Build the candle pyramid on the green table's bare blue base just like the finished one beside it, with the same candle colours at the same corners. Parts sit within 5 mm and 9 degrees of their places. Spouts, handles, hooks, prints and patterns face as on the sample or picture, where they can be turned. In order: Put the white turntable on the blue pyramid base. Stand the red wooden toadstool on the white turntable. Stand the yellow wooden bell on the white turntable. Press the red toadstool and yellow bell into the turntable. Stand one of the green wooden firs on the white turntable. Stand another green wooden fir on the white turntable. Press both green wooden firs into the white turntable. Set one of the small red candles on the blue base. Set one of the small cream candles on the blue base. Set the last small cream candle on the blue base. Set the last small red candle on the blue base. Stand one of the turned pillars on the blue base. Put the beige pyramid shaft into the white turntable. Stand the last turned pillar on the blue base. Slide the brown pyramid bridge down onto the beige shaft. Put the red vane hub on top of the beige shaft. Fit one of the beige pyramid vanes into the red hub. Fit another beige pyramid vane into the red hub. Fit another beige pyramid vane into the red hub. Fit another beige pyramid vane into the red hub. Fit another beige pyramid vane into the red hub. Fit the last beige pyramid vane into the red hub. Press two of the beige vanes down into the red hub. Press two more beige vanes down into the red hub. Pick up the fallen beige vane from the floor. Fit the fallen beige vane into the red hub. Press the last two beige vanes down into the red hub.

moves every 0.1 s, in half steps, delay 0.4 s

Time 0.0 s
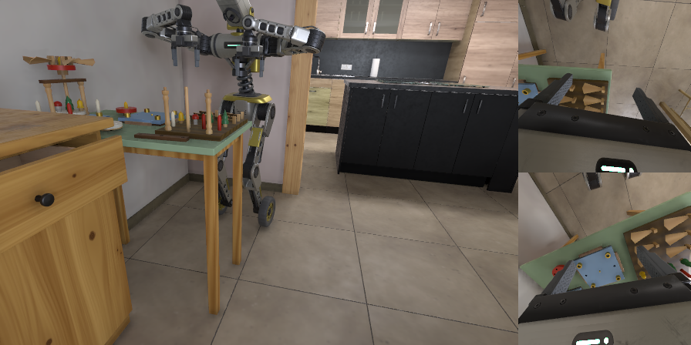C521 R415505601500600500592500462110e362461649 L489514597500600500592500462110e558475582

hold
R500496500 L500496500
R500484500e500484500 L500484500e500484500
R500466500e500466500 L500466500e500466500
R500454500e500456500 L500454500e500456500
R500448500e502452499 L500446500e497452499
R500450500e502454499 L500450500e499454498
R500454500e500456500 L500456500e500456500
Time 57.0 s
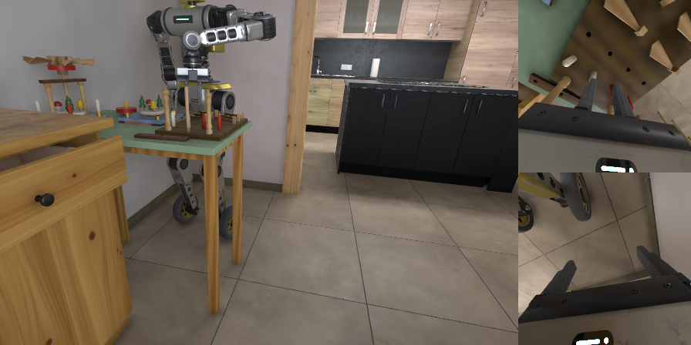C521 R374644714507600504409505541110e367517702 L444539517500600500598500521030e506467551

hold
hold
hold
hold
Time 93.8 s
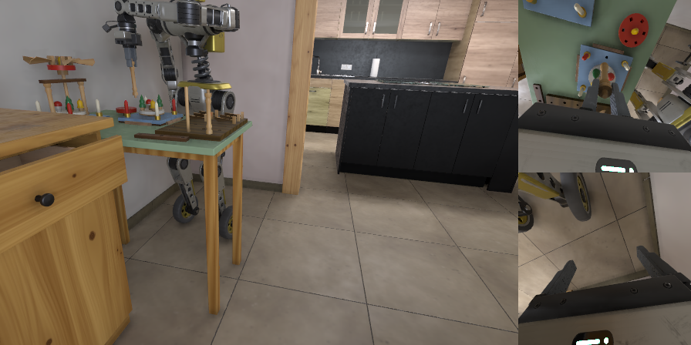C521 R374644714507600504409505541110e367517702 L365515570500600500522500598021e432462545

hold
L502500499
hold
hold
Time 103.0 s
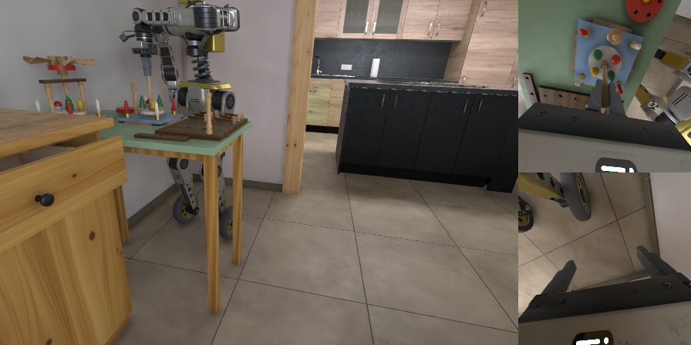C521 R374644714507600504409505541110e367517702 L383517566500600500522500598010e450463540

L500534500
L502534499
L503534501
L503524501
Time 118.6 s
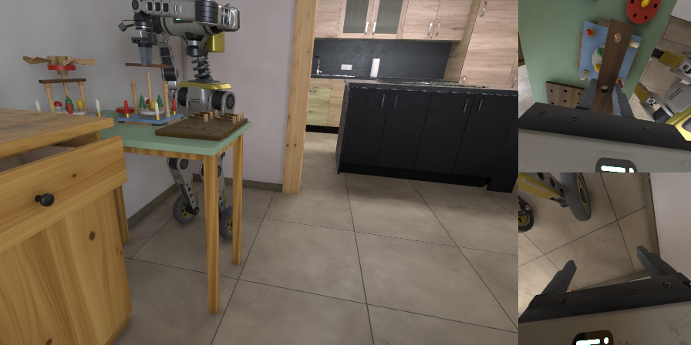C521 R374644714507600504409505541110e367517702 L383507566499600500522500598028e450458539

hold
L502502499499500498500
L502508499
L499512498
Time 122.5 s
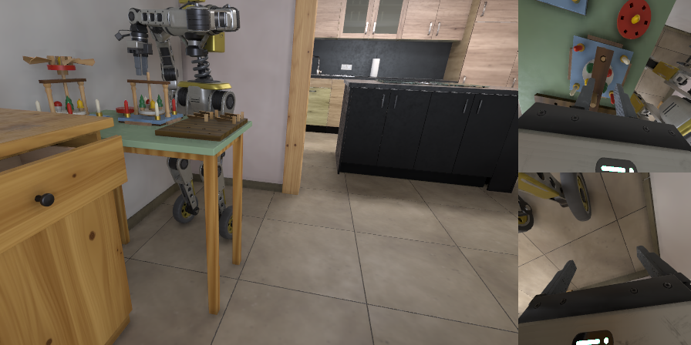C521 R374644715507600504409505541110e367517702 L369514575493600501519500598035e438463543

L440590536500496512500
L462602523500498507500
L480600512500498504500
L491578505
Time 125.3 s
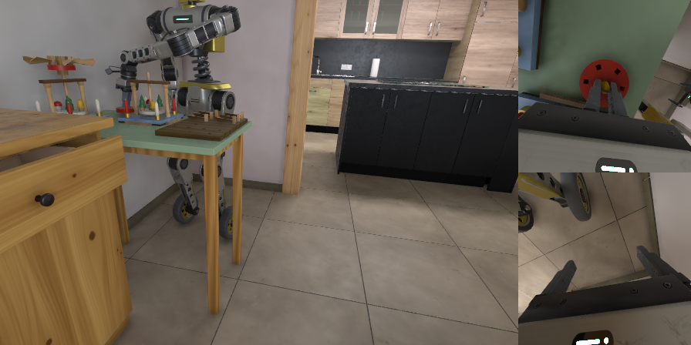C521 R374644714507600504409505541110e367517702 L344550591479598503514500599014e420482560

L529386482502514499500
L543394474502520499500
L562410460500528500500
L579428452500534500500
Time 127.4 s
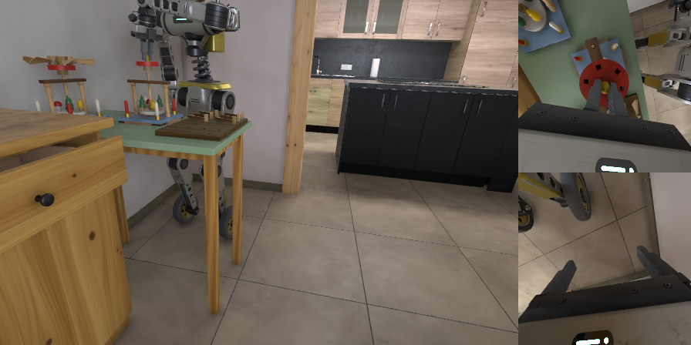C521 R374644715507600504409505541110e367517702 L383501566484598515568500573014e459461538

L501530502
L501530502
L503522501
hold
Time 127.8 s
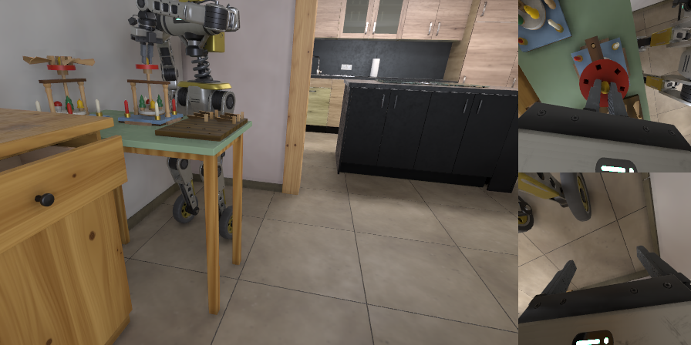C521 R374644715507600504409505541110e367517702 L383505566484598514568501574014e460463538

hold
L502512499
L502504499501500497516
hold
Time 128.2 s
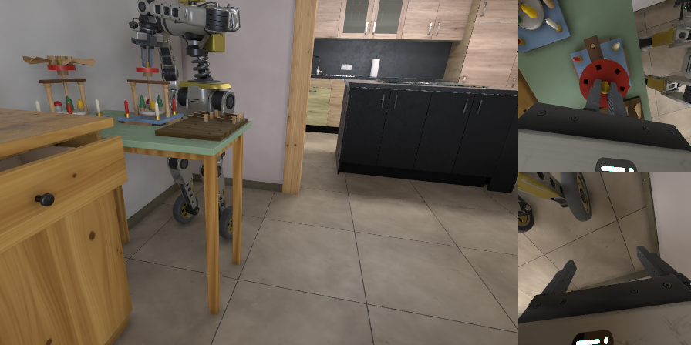C521 R374644715507600504409505541110e367517702 L383507567483598513568502573014e460464538

L500500500
hold
L500496500
L500476500
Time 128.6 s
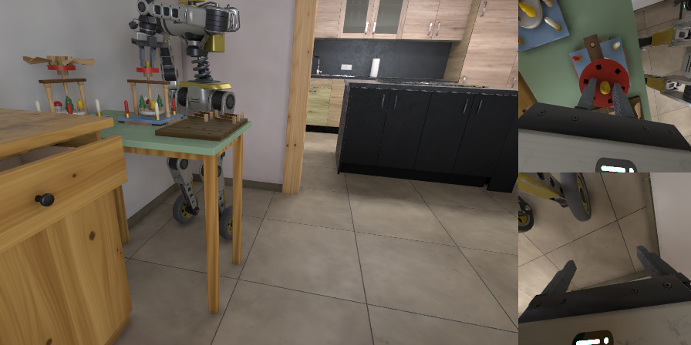C521 R374644714507600504409505541110e367518702 L383507566484598514568501573030e460464538

L500454500
L500450500
L500460500
L500476500
hold
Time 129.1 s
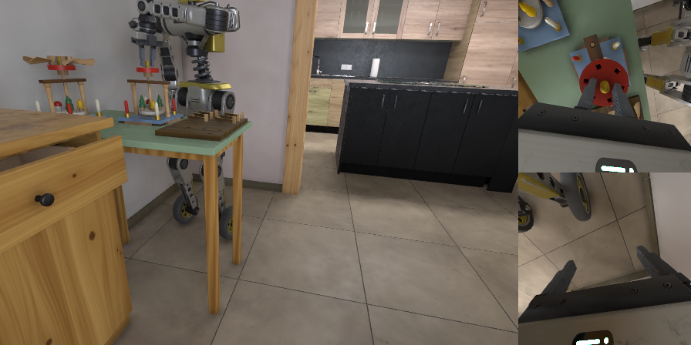C521 R374644715507600504409505541110e367517702 L383503566484598514568501573030e459461538

hold
hold
B498500504
B493500518
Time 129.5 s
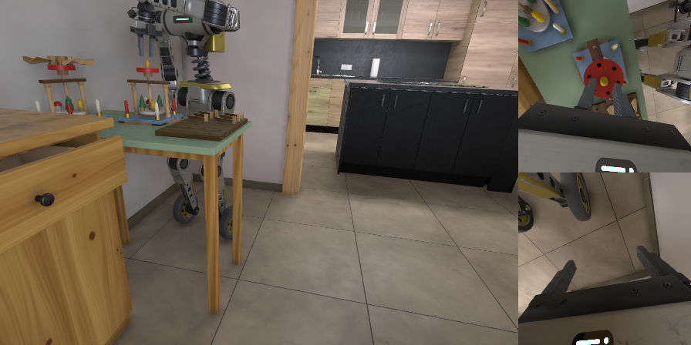C521 R374644715507600504409505541110e367517702 L383496566484598514568501573030e459459538

B486500536
B480499551
L503500501 B476499559
R497500499 B476499560
B479499553
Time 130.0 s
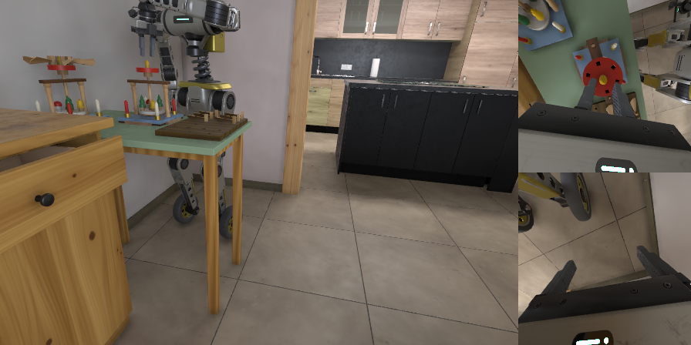C521 R373644714507600505408505538110e365517702 L386496567484598513565500576030e466459543

B485499539
B492499520
R503500501
L497500499
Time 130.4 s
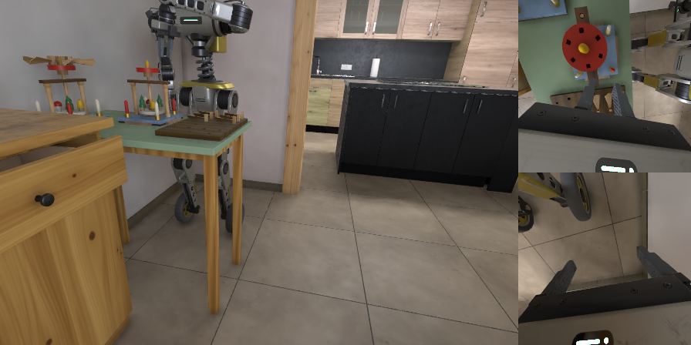C521 R366644714506600506402505522110e361517700 L406496571482598510551501586030e488459561

R501500502
L500500500
hold
hold
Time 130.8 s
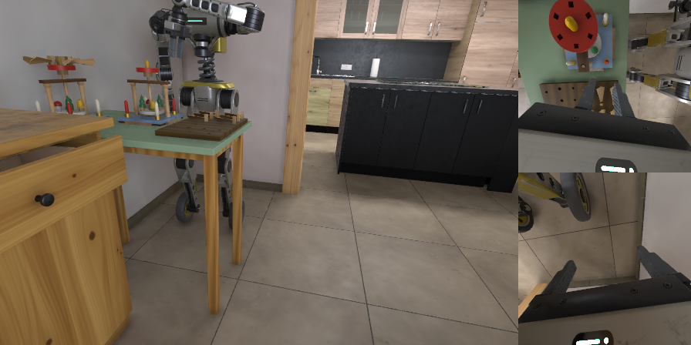C521 R364644714506600506401505516110e360517700 L411496573481598509546501589030e491459565

R500500500 L513506490499498498500
L528516481498494497500
L546540467498490492500
L560564456497488490497
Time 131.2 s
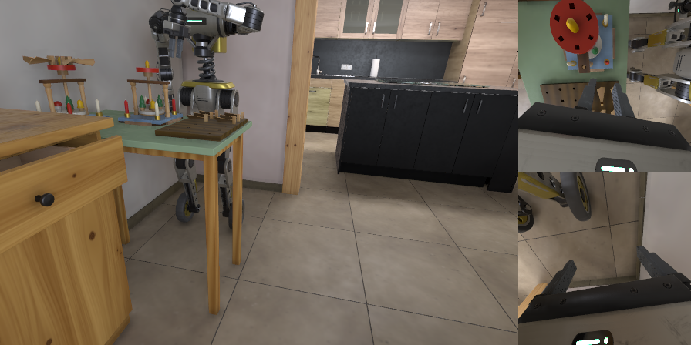C521 R364644714506600506401505516110e360517700 L411496573481598509546501589030e491459565

L567578452497486490500
L570584450495486489500
L570586450495486489500
L569586451495486489500
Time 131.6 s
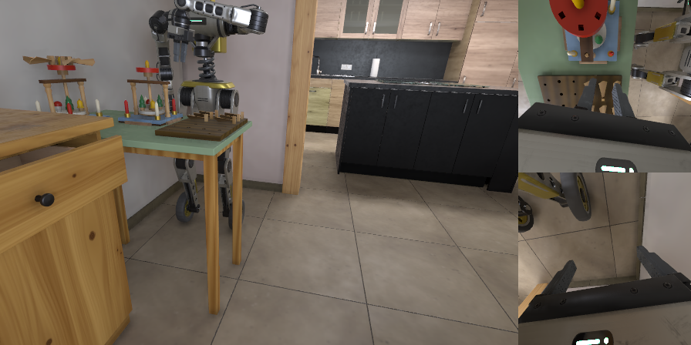C521 R364644714506600506401505516110e360517700 L420505566485599506541500591027e499462567

L565588453495486489500
L560590456497486490500
L549592465498490492500
L535586476499492494500
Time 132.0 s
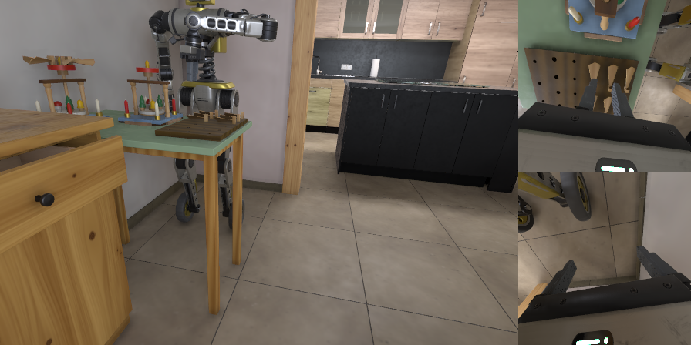C521 R364644714506600506401505516110e360517700 L437526554494600502529500596027e509468572

L519568486
L507544493
L502522499
hold
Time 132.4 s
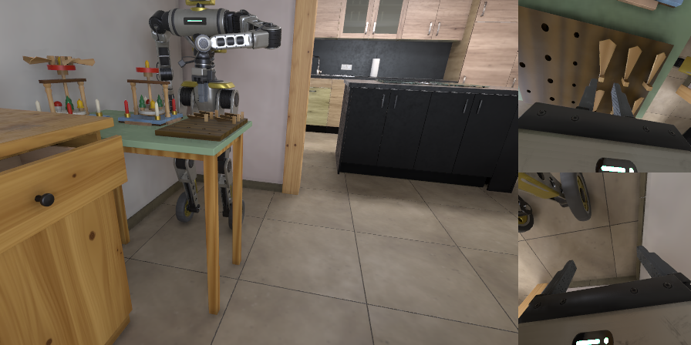C521 R364644714506600506401505516110e360517700 L446543548499600501522500597027e511474575

hold
hold
hold
hold
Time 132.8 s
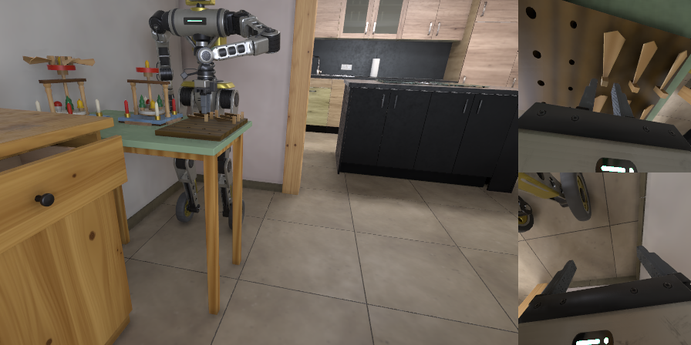C521 R364644714506600506401505516110e360517700 L447549547500600500522500598027e511477576

L500498500
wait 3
L497516499499500498500
L497534499
L498538501
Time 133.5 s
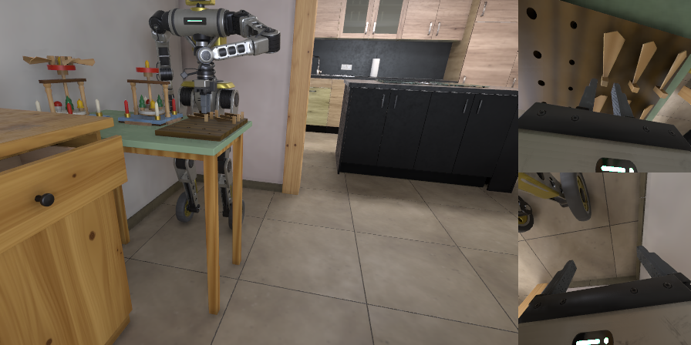C521 R364644714506600506401505516110e360517700 L447549547499600500522500598027e511477576

L502530499
L501516502
hold
hold
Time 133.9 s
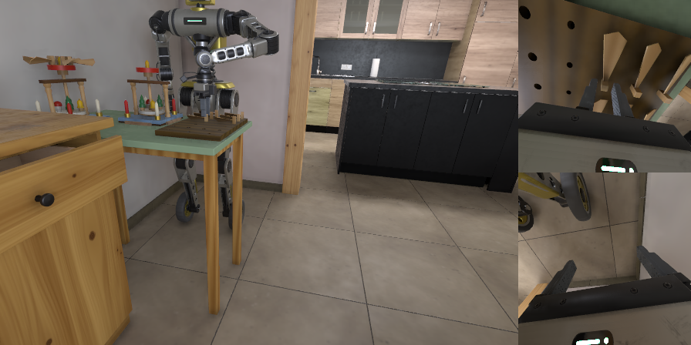C521 R364644714506600506401505516110e360517700 L446554547500600500522500598027e509479576

L500500500500500500473
hold
hold
hold
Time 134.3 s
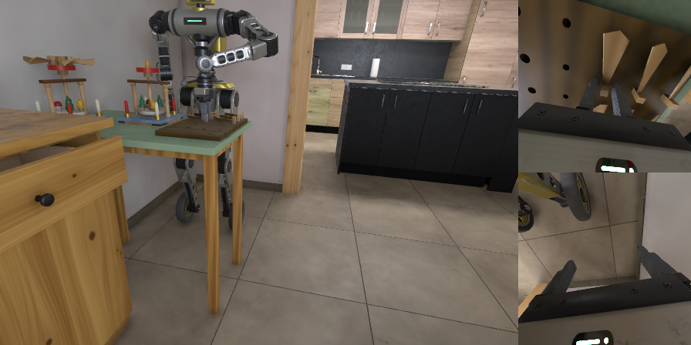C521 R364644714506600506401505516110e360517700 L446556547500600500522500598027e509480576

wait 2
L500478500
L500450500
L497420499
L494400501
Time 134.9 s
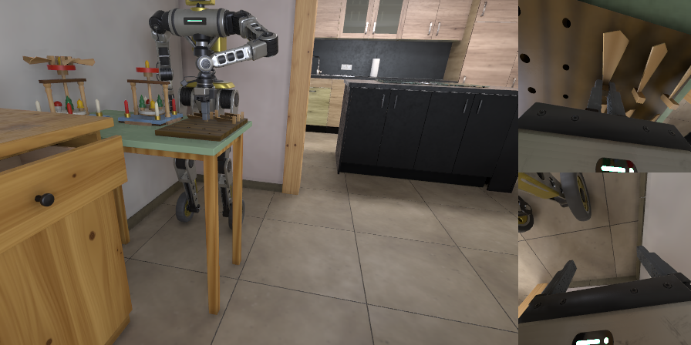C521 R364644714506600506401505516110e360517700 L446556547500600500522500598010e509480576

L482388504e501452486
L472388508e489450481
L458394512
L447400516
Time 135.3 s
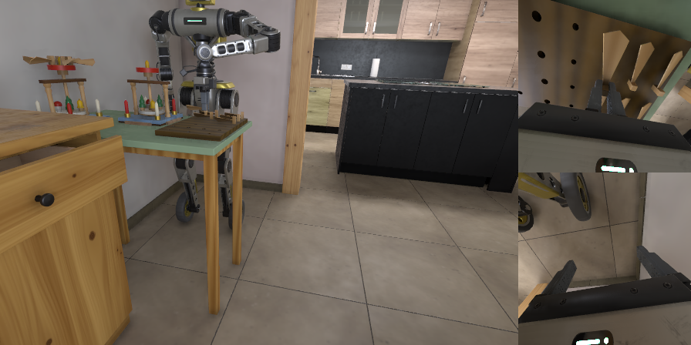C521 R364644714506600506401505516110e360517700 L446540547500600499522501598010e511474575

L433410520
L422418522
L413428523
L406436527
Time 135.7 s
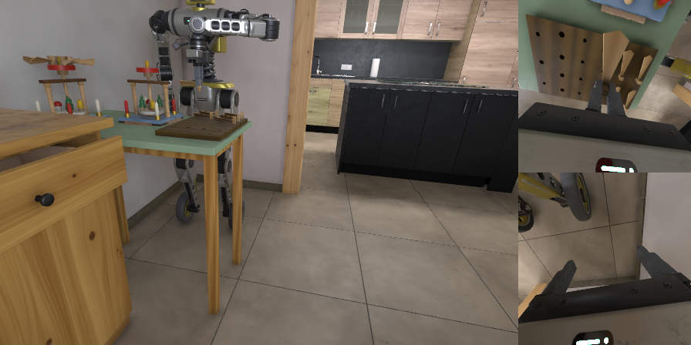C521 R364644714506600506401505516110e360518700 L437517550500600499522500598010e506464570

L400446528
L398454529
L394462530499500503500
L392468531
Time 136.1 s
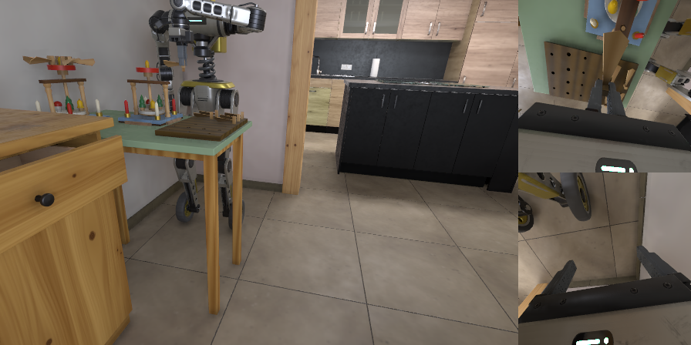C521 R364644714506600506401505516110e360518700 L419501555500600500522500598010e489457565

L392478531
L394492530
L410518525
L432542518
